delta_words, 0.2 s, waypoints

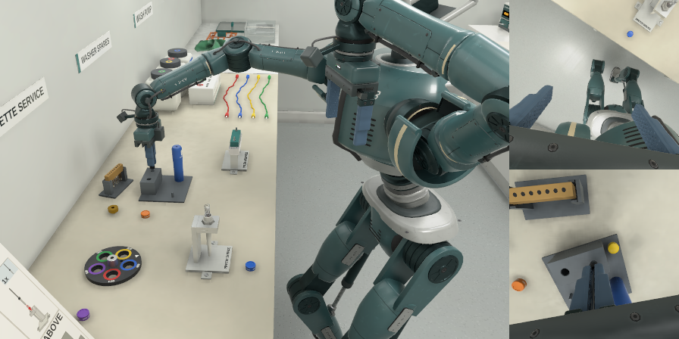R -306 669 1225, 0 100 0, 14 0 99, 4. L 166 331 753, 0 100 0, -25 0 97, 110. Base. Camera 752, 1 49 87, 100 -1 0

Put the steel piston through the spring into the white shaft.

R up 16 near 1 close 4 L right 0 B500500500
